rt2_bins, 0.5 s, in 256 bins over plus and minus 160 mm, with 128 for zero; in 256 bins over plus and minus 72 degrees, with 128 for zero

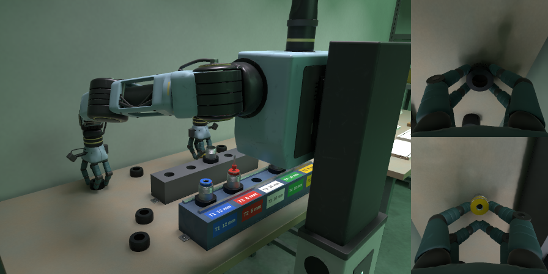R 530 -119 40, 0 0 -100, -100 1 0, 24, tips 18 -20 129, 19 20 131, -19 5 126, -19 -5 126. L 606 275 20, 0 0 -100, 99 16 0, 28, tips 19 23 129, 19 -21 130, -19 -22 130, -19 23 130. Base. Camera -336 631 490, 71 -64 -31, -66 -75 2

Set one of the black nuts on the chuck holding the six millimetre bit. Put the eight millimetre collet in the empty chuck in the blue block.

0 125 128 166 128 128 128 235 128 128 128 128 128 128 128 128 128 128 128 128 126 127 165 128 128 135 225 128 128 128 128 128 128 128 128 128 128 128 128 128 128 128
